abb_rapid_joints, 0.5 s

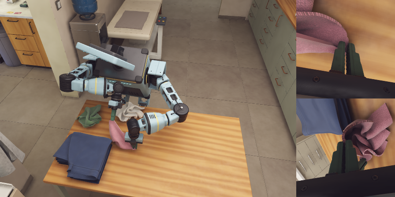R joints 141 5 -94 118 -108 97 27, 436 34 962, 62 -4 -78, -78 6 -62, 2. L joints 112 42 -84 103 -98 91 67, 517 201 819, 1 0 -100, -11 99 0, 5. Torso joints 333. Base. Camera 1281 477 2033, -70 -17 -69, -24 97 0
T_ROB_R: MoveAbsJ [141.5,4.7,-93.7,118.4,-108.0,96.6,27.1], vmax, fine, tool0;
T_ROB_R: g_MoveTo 2.5;
T_ROB_L: MoveAbsJ [112.2,42.2,-83.6,103.4,-97.5,91.5,66.8], vmax, fine, tool0;
T_ROB_L: g_MoveTo 5.0;
Set_torso [333.1];
Set_base [0.0,0.0,0.0];

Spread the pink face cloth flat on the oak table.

T_ROB_R: MoveAbsJ [141.5,4.7,-93.6,118.4,-107.9,96.6,27.0], vmax, fine, tool0;
T_ROB_R: g_MoveTo 0.0;
T_ROB_L: MoveAbsJ [112.1,41.8,-83.7,103.3,-97.7,91.5,67.1], vmax, fine, tool0;
T_ROB_L: g_MoveTo 0.0;
Set_base [-0.1,0.2,0.0];
